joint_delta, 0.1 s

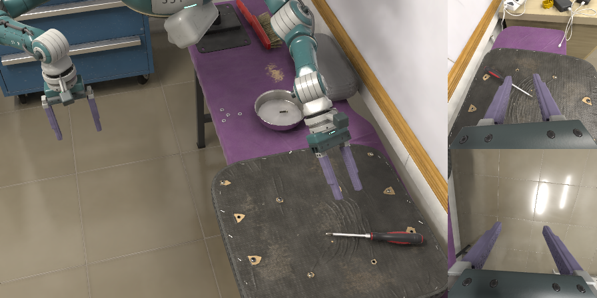R joints 51 74 -50 121 80 -90 -138, 300 -280 221, 10 5 -99, 2 -100 -5, 80. L joints 67 16 -49 40 -157 53 38, 623 255 230, 70 19 -68, 26 -96 0, 40. Torso joints 532. Camera 1253 -187 1170, -64 17 -75, 25 97 1

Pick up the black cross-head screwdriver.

R505501494500500502500500 L504499494495505497501500 T474
